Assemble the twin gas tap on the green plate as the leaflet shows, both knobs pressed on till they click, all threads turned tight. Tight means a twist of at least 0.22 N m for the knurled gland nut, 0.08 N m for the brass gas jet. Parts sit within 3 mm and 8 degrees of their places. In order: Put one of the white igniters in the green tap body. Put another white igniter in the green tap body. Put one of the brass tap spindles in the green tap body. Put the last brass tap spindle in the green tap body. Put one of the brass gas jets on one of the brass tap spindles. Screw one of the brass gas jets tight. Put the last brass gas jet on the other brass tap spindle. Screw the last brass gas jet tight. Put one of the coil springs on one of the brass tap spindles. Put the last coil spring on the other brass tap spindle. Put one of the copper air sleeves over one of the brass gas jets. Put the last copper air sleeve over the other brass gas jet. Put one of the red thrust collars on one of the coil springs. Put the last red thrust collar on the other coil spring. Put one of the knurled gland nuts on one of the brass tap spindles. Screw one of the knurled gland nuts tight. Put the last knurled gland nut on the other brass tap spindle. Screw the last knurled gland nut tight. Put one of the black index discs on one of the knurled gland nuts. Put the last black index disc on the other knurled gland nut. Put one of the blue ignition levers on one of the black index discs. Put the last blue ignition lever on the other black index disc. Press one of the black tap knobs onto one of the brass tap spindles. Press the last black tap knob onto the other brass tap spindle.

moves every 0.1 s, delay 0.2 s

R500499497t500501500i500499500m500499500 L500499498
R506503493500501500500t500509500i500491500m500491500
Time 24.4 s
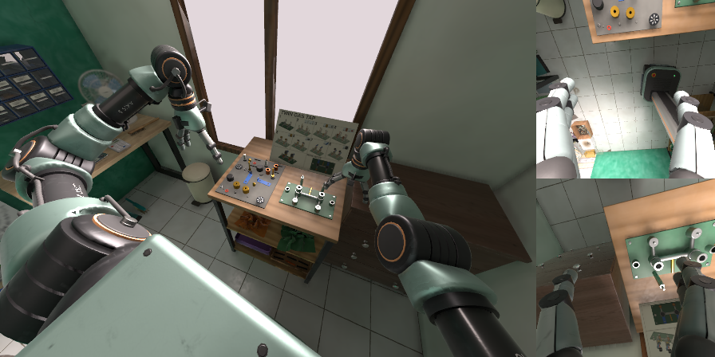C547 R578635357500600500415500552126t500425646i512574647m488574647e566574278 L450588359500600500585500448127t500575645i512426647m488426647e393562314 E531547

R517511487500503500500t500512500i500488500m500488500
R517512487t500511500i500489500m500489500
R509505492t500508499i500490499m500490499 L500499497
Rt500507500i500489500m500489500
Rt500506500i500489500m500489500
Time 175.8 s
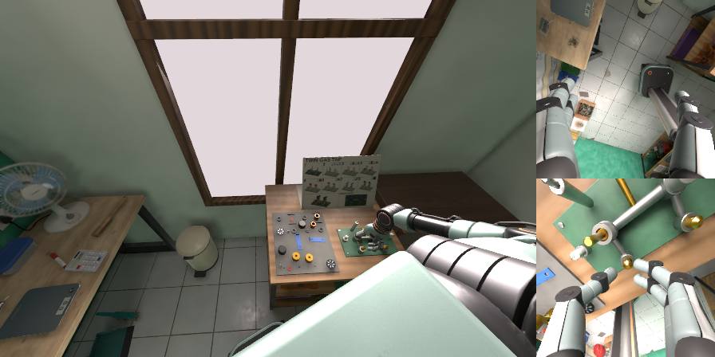C546 R612694334500600500588500453026t500478647i512521648m488521648e627582278 L364584255500600502590499543127t500575645i512426647m488426647e371560183 E474546

Rt500466495i500534495m500534495
Ri500520496m500520496
Rt500494498
hold
R500499499500498500500t500503499i500496499m500496499
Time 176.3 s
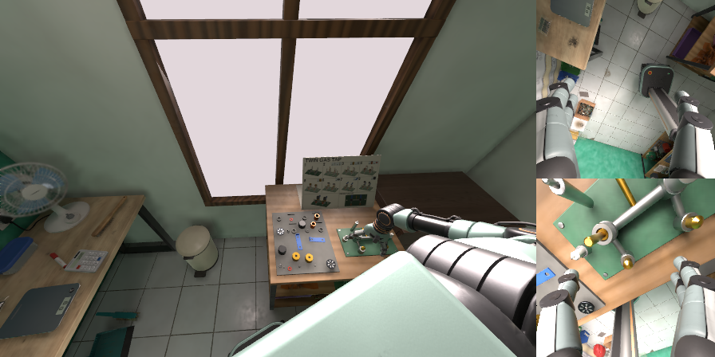C546 R612694334500600500588500453126t500426646i512574647m488574647e627582278 L364585255500600502590499543127t500575645i512426647m488426647e371560183 E474546

R496499498500491500500t500512500i500487500m500488500
R490498497500483500500
R480497496500473500500t500511499i500490499m500490499
R472497494500465500500t500507499i500490499m500490499
R468498493500460500500t500506500i500489500m500489500
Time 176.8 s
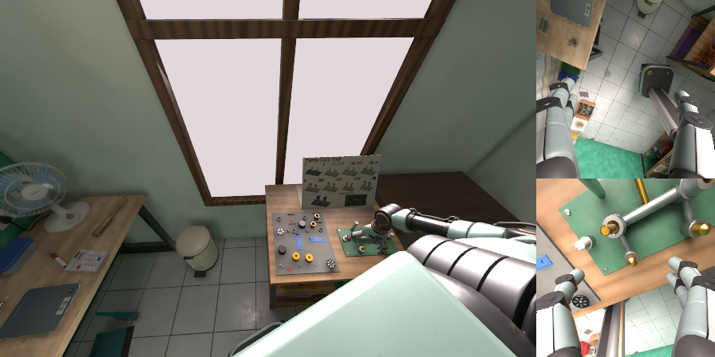C546 R609693334500600500595500470109t500436646i512562647m488563647e627582277 L364584255500600502590499543127t500575645i512426647m488426647e371560183 E474546

R468498493500460499500t500505500i500488500m500488500
R468498493500459499500t500506500i500488498m500488499
R469498494500459500500t500507500i500488494m500488495
R470499493500460500500t500508500i500487489m500488490
R469499493501459500500t500509500i500487486m500487485
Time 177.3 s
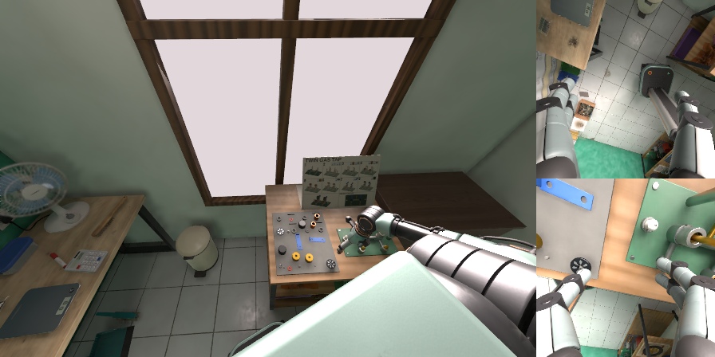C546 R590692330501600500586499550080t500446646i512543645m488544645e623592272 L365585255500600502590499543127t500575645i512426647m488426647e371560183 E474546

R470499494501459500500t500509496i500489489m500489488
R471499494500460500500t500509492i500490494m500490493
R471500494500459500500t500509489i500491498m500490498
R472500494501459500500t500512487i500495500m500489500
R471500494501459500500t500511491i500495500m500495500
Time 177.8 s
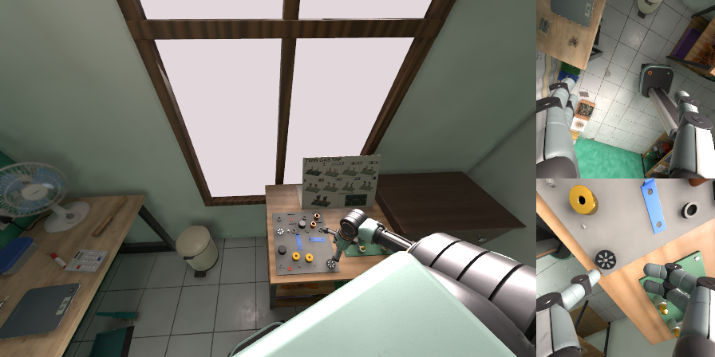C546 R575692328501600502534498594051t500459641i512527631m488528631e617603266 L365585255500600502590499543127t500575645i512426647m488426647e371560183 E474546

R471500493501459500500t500509495i500495500m500495500
R472500494501459500500t500506499i500495500
R472500494500458500500t500505500
R472501494500459501500t500508500
R471501494500459501500t500505498i500498499m500498499
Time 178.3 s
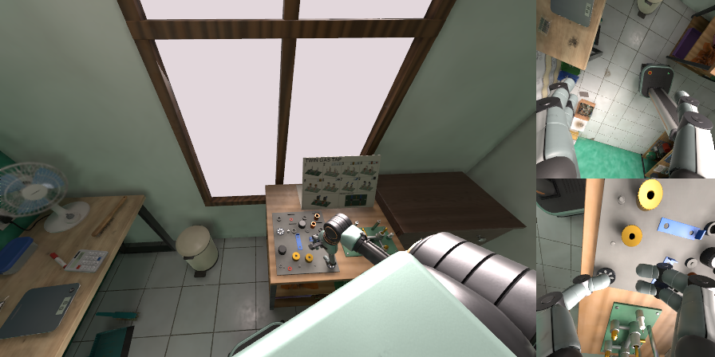C546 R559693325499600503458496591029t500473630i512519631m488519631e604616259 L365585255500600502590499543127t500575645i512426647m488426647e371560183 E474546

R472501494501459500500t500503500i500499500m500499500
R471502494501459501500t500501499i500498499m500498499
R471503494500459501500t500505498i500495498m500495498
R471503494500458500500t500502500i500501500m500501500
R471503494500459500500m500502501
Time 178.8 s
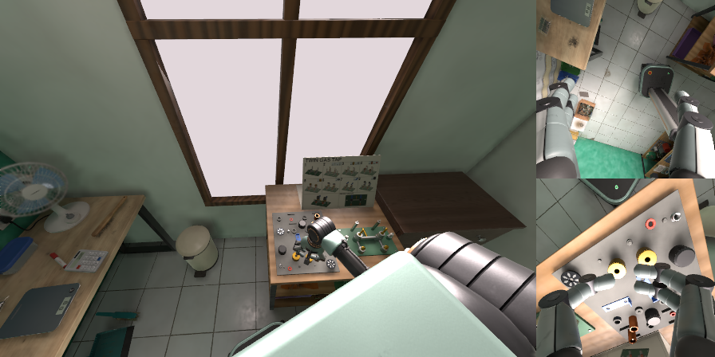C546 R541694322495600501404495528020t500480629i512517630m488516630e583628252 L365585255500600502590499543127t500575645i512426647m488426647e371560183 E474546

R469505494500459501500
R469507494500459501500t500499501
R469508494500459501500
R474510495500463501500
R478513495500467501500
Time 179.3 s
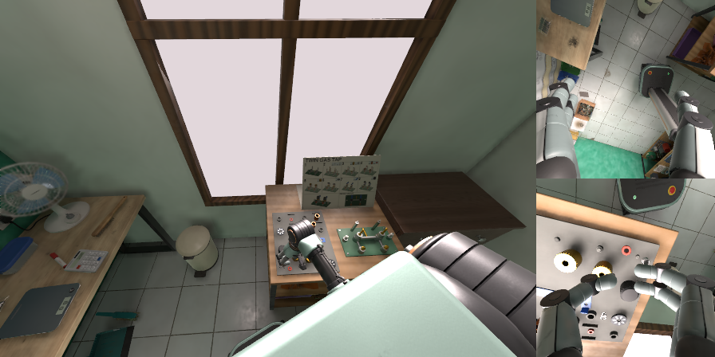C546 R526697319495600498409494460020t500481629i512518630m488518631e566632249 L365585255500600502590499543127t500575645i512426647m488426647e371560183 E474546

R485513497500474500500
R493510498500483500500
R498506499500491501500
hold
hold
